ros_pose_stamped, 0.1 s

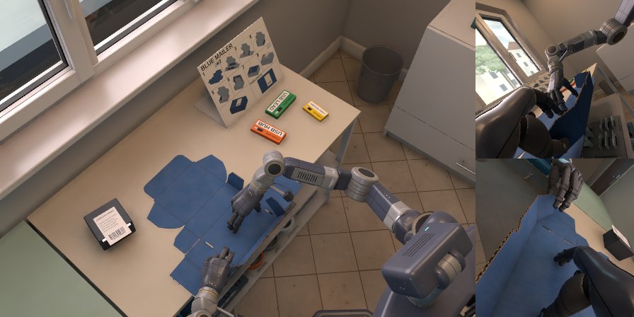R 566 -1 16, 1 3 -100, 9 100 3, 96, tips 15 -10 124, 23 103 125, 6 102 126, -10 40 66, -22 39 59. L 491 168 59, 30 -57 -76, -35 68 -65, 44, tips 17 -17 125, 24 -75 125, 6 -76 125, -10 -40 66, -21 -39 60. Base. Camera 85 558 1458, 38 -41 -83, -72 -69 1
right_pose: {position: {x: 0.5663, y: -0.0006, z: 0.0156}, orientation: {x: 0.047, y: 0.999, z: 0.015, w: 0.006}}
right_gripper: {position: 0.0960}
right_thumb: {thumb_x: 0.0149, thumb_y: -0.0096, thumb_z: 0.1238}
right_index: {index_x: 0.0234, index_y: 0.1030, index_z: 0.1249}
right_middle: {middle_x: 0.0064, middle_y: 0.1024, middle_z: 0.1256}
right_ring: {ring_x: -0.0100, ring_y: 0.0401, ring_z: 0.0657}
right_little: {little_x: -0.0217, little_y: 0.0392, little_z: 0.0592}
left_pose: {position: {x: 0.4907, y: 0.1680, z: 0.0588}, orientation: {x: -0.224, y: 0.912, z: -0.334, w: 0.082}}
left_gripper: {position: 0.0437}
left_thumb: {thumb_x: 0.0166, thumb_y: -0.0171, thumb_z: 0.1249}
left_index: {index_x: 0.0241, index_y: -0.0755, index_z: 0.1251}
left_middle: {middle_x: 0.0062, middle_y: -0.0759, middle_z: 0.1253}
left_ring: {ring_x: -0.0098, ring_y: -0.0402, ring_z: 0.0661}
left_little: {little_x: -0.0212, little_y: -0.0391, little_z: 0.0596}
base: {forward: 0.0000, left: 0.0000, turn_left: 0.000}

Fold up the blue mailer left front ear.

right_pose: {position: {x: 0.5656, y: -0.0017, z: 0.0002}, orientation: {x: 0.046, y: 0.999, z: -0.005, w: -0.003}}
right_thumb: {thumb_x: 0.0150, thumb_y: -0.0079, thumb_z: 0.1242}
right_index: {index_x: 0.0235, index_y: 0.1031, index_z: 0.1248}
right_middle: {middle_x: 0.0054, middle_y: 0.1075, middle_z: 0.1256}
right_ring: {ring_x: -0.0100, ring_y: 0.0401, ring_z: 0.0656}
right_little: {little_x: -0.0216, little_y: 0.0392, little_z: 0.0591}
left_pose: {position: {x: 0.5138, y: 0.1420, z: 0.0707}, orientation: {x: -0.165, y: 0.931, z: -0.320, w: 0.058}}
left_gripper: {position: 0.0431}
left_thumb: {thumb_x: 0.0145, thumb_y: -0.0175, thumb_z: 0.1239}
left_index: {index_x: 0.0236, index_y: -0.0747, index_z: 0.1255}
left_middle: {middle_x: 0.0062, middle_y: -0.0761, middle_z: 0.1254}
left_ring: {ring_x: -0.0098, ring_y: -0.0400, ring_z: 0.0667}
left_little: {little_x: -0.0209, little_y: -0.0391, little_z: 0.0602}
base: {forward: 0.0001, left: -0.0001, turn_left: 0.000}
